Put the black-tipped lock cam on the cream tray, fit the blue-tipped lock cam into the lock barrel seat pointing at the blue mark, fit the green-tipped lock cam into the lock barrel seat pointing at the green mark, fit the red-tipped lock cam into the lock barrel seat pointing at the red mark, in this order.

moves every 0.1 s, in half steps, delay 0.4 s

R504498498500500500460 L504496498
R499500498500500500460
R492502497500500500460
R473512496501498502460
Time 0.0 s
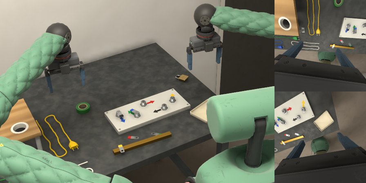C536 R548751634500600500595500531110e669715600 L417744595500600500595500531110e375706476

R449524497503496501464
R421538495503496501500
R400548492503496501500e410514534
R393552491504494503500e398516533 L501498497
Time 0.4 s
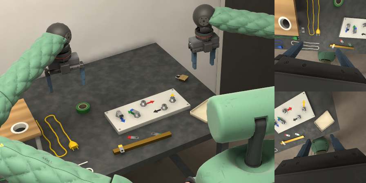C536 R546752634500600500595500531053e668715601 L417744595500600500595500531110e375706476

R390552491505494502500e393522532
R385554491504494503500e389528529
R386554492504494503500e386528524 L504494500
R386558492504494503500e386532519 L504496500
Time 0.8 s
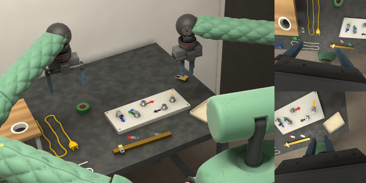C536 R528761633500600502594500534028e654717606 L417744595500600500595500531110e375706476

R387554494505494502500e382536515
R388552491505494502500e384536509
R386554492504494504500e381536504
R391554492504494504500e387538499
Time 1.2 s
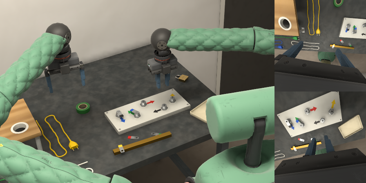C536 R503774632499600504592500538028e632720612 L417744595500600500595500531110e375706476

R398554493504494503500e389538493
R416552493504496503500
R440550497504496503500
R470536499
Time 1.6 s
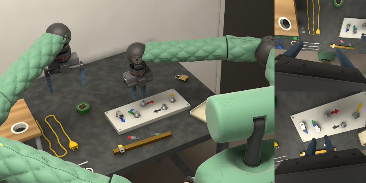C536 R478786630497600506591500542028e609726613 L417744595500600500595500531110e375705476

R491520500
R499508498
hold
hold
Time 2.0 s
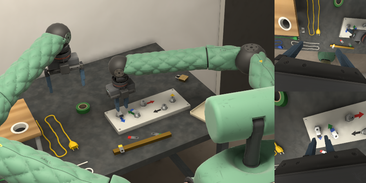C536 R462798629496600508589500545028e591732612 L417744595500600500595500531110e375706477

hold
hold
L504496498
hold
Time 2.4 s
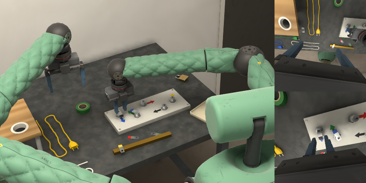C536 R461800629496600508589500545028e589735612 L417744595500600500595500531110e375706476

R505492497
R505492497
hold
hold
R504498498
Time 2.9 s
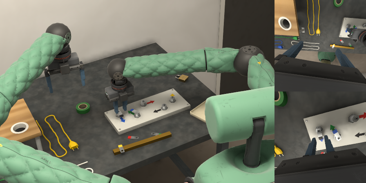C536 R461800629496600508589500545028e590734612 L417744595500600500595500531110e375706476

R502504499
R502512499
R501520497
R501522497
R502520499
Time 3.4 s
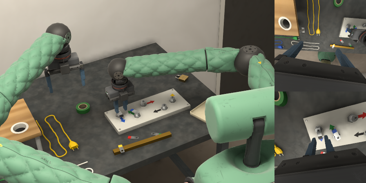C536 R461800629496600508589500545028e590734612 L417744595500600500595500531110e375706476

R502512499
R504504498
R504500498 L504496498
hold
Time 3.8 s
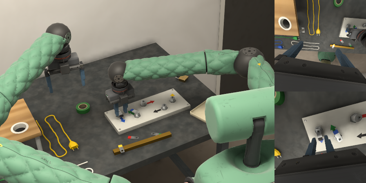C536 R461805629496600508589500545028e589738612 L417744595500600500595500531110e375706476

R501498497500500500472
Re485500496
R502496499
hold
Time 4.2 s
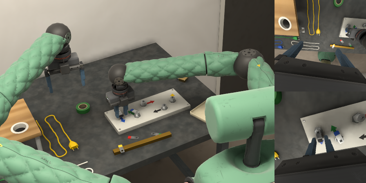C536 R461806629496600508589500545028e590738612 L417744595500600500595500531110e375706476

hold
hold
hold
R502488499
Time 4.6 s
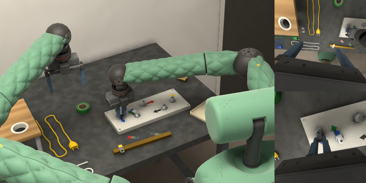C536 R461807629496600508589500545015e589737612 L417744595500600500595500531110e375706476

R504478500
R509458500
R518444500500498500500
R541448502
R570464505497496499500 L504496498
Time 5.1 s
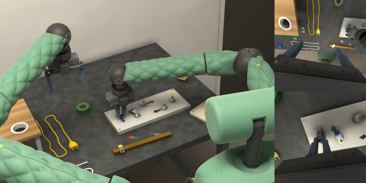C536 R461806629496600508589500545015e589737612 L417744595500600500595500531110e375706477

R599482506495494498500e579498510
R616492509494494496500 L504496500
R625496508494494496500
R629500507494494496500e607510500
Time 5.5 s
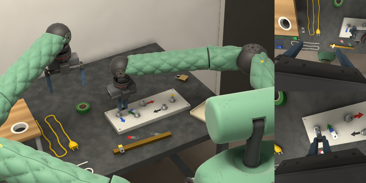C536 R465796629496600509589500546016e594732613 L417744595500600500595500531110e375706477

R630498508494494496500e603508495
R630496508496494496500e605506490 L501496497
R630498508496494496500e605512485
R630498508494494496500e598514482
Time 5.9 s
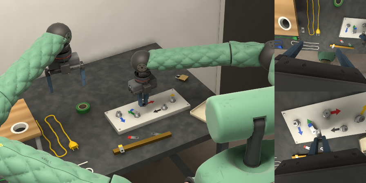C536 R492795631497600504586500551015e622732614 L417744595500600500595500531110e375706477

R630502508494492496500e600514476
R631508510496492496500e594512473
R622524510496494496500e587518472
R611542507496496496500e576526473
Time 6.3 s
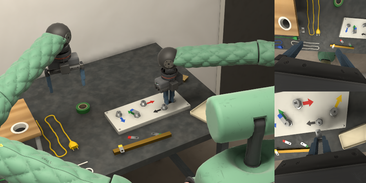C536 R516794633499600502584500554015e641732612 L417744595500600500595500531110e375706476

R583554505496496497500
R554554504
R525538501499498498500
R511520499
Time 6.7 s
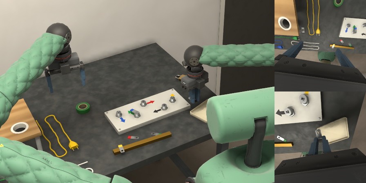C536 R543797635502600498581500558015e664734605 L417744595500600500595500531110e374706476

R504506498 L501496497
hold
hold
hold
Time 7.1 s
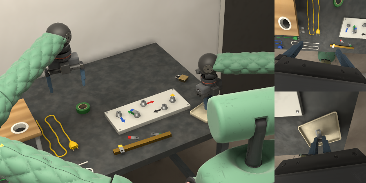C536 R555808636503600496580500560015e674739601 L417744595500600500595500531110e374706476

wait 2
R499498498
R496498497
L504496498
hold
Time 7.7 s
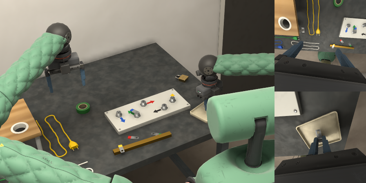C536 R556809636504600496580500560015e674740601 L417744595500600500595500531110e375706476

hold
R503502501
R504508500
R505514502500502500500
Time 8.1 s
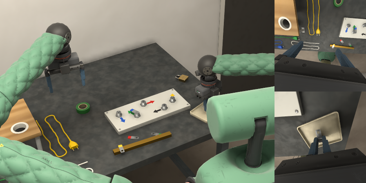C536 R555809636504600496580499560015e674740601 L417744595500600500595500531110e374706476

R505516502
R505514502
R505508502501500502513
R504502500
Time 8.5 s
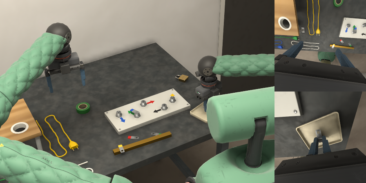C536 R555811637504600496580500560015e674741601 L417744595500600500595500531110e375706476

hold
hold
hold
hold
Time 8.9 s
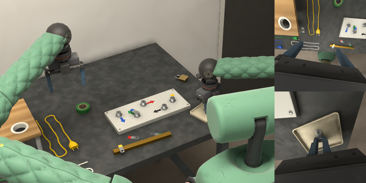C536 R556814637503600496580500560015e674742601 L417744595500600500595500531110e375706476

R502498499
hold
R504498498
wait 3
R502490499
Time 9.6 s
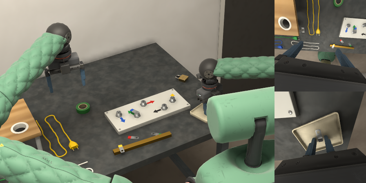C536 R556814637503600496580500560028e674742601 L417744595500600500595500531110e375706476

R502480499
R502454499e493484504
R499432498e488472504 Le503502514
R488424499e481468507
R474432497497500499500e462476514 L501500497
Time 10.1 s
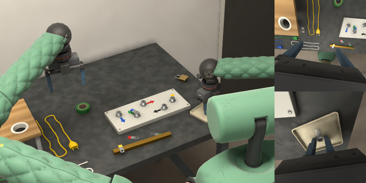C536 R556814637503600496580500560028e675742601 L417744595500600500595500531110e375706476

R444444499497496499500
R416474498499494498500
R394490498499494498500
R379496496499492498500e375498541 L501498497
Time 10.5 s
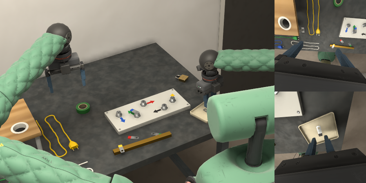C536 R555802637503600496580500560028e674737601 L417744594500600500595500531110e374706476

R377498497500492500500e372500535
R379496496500492500500e371506529
R379496496498492501500e369512524 L505494497
R377496497500492500500e365506517
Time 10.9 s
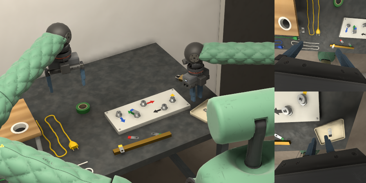C536 R538795637504600495578500562028e658733607 L417744595500600500595500531110e375706477

R378498499500492500500e366508509
R382498497500492500500e369512503
R386500497500492500500e373514497 L504496498
R398504498500494500500e377514492
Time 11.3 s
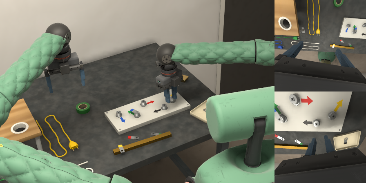C536 R508795637506600494574500567028e626732614 L417744595500600500595500531110e375706476

R426516499500496500500
R455522500501496502500
R481520498501498502500
R496510500
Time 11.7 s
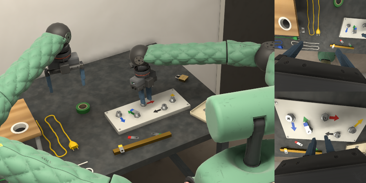C536 R485795637507600493570500571028e606732614 L417744595500600500595500531110e375706477

hold
hold
R501498497
hold
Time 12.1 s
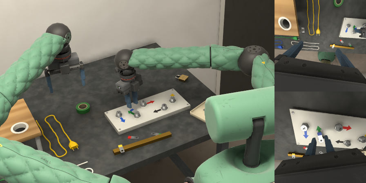C536 R473800637507600493568500573028e594736613 L417744595500600500595500531110e375706477

L504496498
R504504498
R504512498500498500500
R504518498
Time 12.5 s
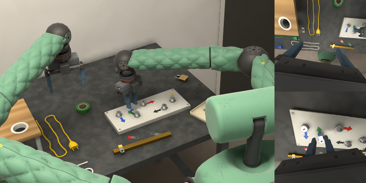C536 R473800637507600493568500573028e593736613 L417744595500600500595500531110e375706476

R504522498
R504518498
R504512498
hold
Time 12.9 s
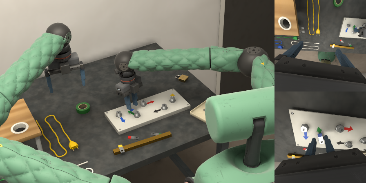C536 R473802637507600493568500573028e594737613 L417744595500600500595500531110e375706477

R502500499
R502498499500500500472
hold
hold
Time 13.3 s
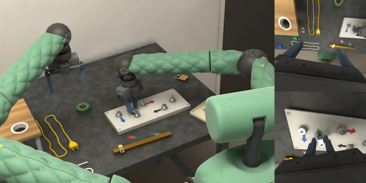C536 R474806637507600493568500574028e594739613 L417744595500600500595500531110e375706476

hold
hold
hold
hold
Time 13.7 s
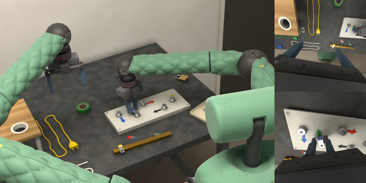C536 R474807637507600493568500574028e594740613 L417744595500600500595500531110e375706476

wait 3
R504494498
hold
hold
R504488498
R504478498500498500500
R503462496500496500500e485486496
R503456496500488500500
R497466495498468501500
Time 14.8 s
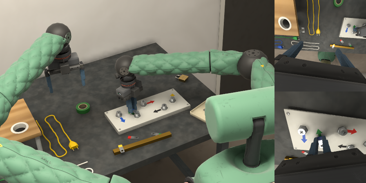C536 R473807637507600493568500574015e594740613 L417744595500600500595500531110e375706476

R493484490496444500500
R491494487495420498500e468510494
R490496485493404499500e465504493
R489494483493398499500e465506493
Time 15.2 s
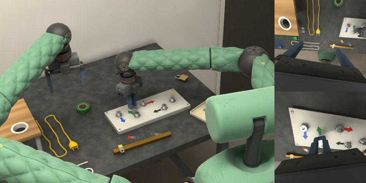C536 R474800636507600494565500576015e594736613 L417744595500600500595500531110e375706476

R489496483494394496500e462508492
R489496483496394496500e462504492
R487498484497392495500e462504492
R488496486498394492500e467504492
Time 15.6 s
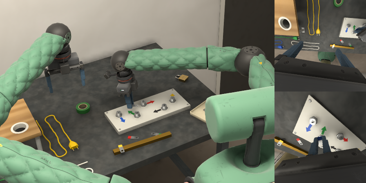C536 R471799634511599495515504599015e590735612 L417744595500600500595500531110e375706477

R489496488498394492500e470500493
R487496488499394494500e477494494
R487498487501392493500e484494495
R485498488504398494500e489498496
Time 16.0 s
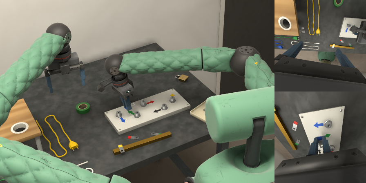C536 R468799630516599503432509573015e584734611 L417744595500600500595500531110e375706477

R487504487504408496500e493506499
R491516491503428496500e494518501
R495524494501450497500e491520500
R498522496500474500500e491520500
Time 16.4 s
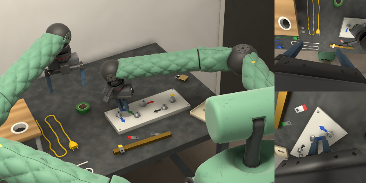C536 R465798628516598514402514513015e583731610 L417744595500600500595500531110e375706477

R499514498
hold
hold
hold
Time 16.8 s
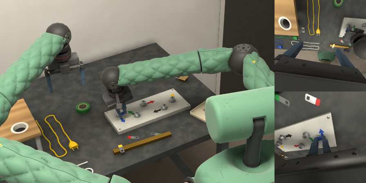C536 R463802626509597523410517460015e584732611 L417744595500600500595500531110e375706477

R499502503500498500500
R496508506
R497508508
R499504507
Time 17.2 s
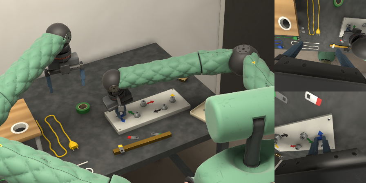C536 R462804626507597523411517457015e584733611 L417744595500600500595500531110e375706477

R501500506
R503498505502500499500
R505496506
R504496504500500500500
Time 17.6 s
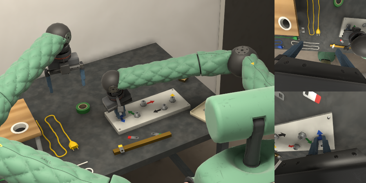C536 R461806628507597523412517456015e583734611 L417744595500600500595500531110e375706477

R504498503495500503500
R504498500488500504500
R504498498485500505500
R504498498480502505500
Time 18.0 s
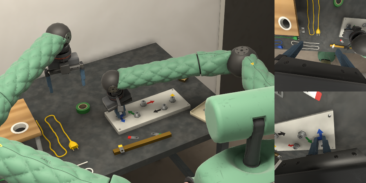C536 R461806629508597524412518456015e583734611 L417744595500600500595500531110e375706477

R503498496479502506500
R503498496480500505500
R503498496485500505500
R503498496490500503500
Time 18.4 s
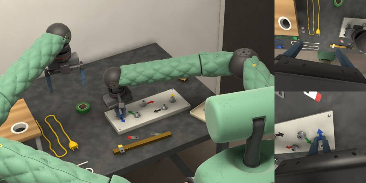C536 R461806629504599514412510454015e585737611 L417744595500600500595500531110e375706477

hold
L502496499
hold
hold
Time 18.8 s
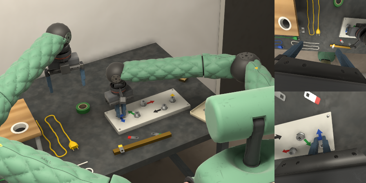C536 R461806629500600501411501454015e587741612 L417744595500600500595500531110e375706477

R503498496500500500513
hold
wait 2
R502496499 L504496498
hold
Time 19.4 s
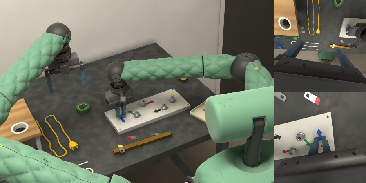C536 R461806629500600501411500454015e587742612 L417744595500600500595500531110e375706477

hold
R502490499
R504482498
R505466497
R510452493500496500500e495484498
R526456485500486500500e510484502
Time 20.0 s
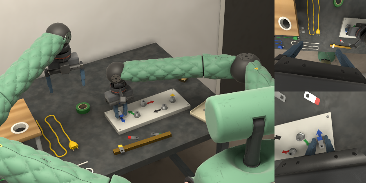C536 R461806629500600501411500454028e587742612 L417744595500600500595500531110e375706477

R545468473500476500500e534488505
R569484459498462501500
R588494449498450501500
R601500442500444500500
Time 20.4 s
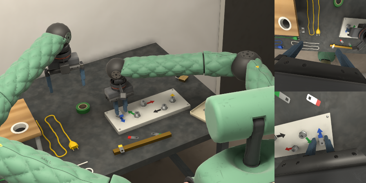C536 R462801628500600501412500453028e588739612 L417744595500600500595500531110e375706477

R604506439499442498500e588508505
R597520440499446498500
R584534449499452498500
R562544462497464499500
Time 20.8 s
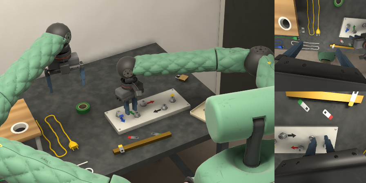C536 R478797619499600501431500428028e608737614 L417744595500600500595500531110e375706477

R539546476497478499500 L502498499
R521534487499488498500
R509518495
hold
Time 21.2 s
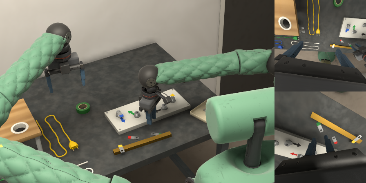C536 R495801609500600501460501408028e621739615 L417744595500600500595500531110e375706477

hold
hold
L504496498
R502498499
